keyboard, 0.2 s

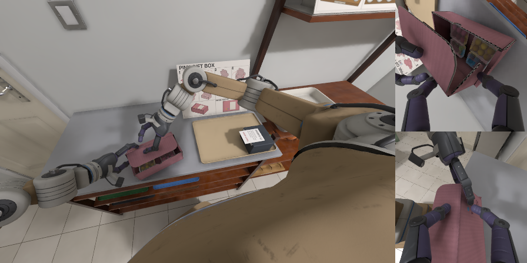R -205 426 271, -64 71 -31, -52 -10 85, 39, tips 0 -28 146, 0 27 146. L -264 477 255, 28 65 71, -49 73 -48, 62, tips 0 40 146, 0 -39 146. Base. Head -32 52. Camera 600, 0 79 62, 100 0 0

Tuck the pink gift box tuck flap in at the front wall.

R> d10 f9 s10 k8 e1 l4 z5 thumb 0 -2 0 index 0 2 1 L> a3 r1 x15 thumb 0 -1 0
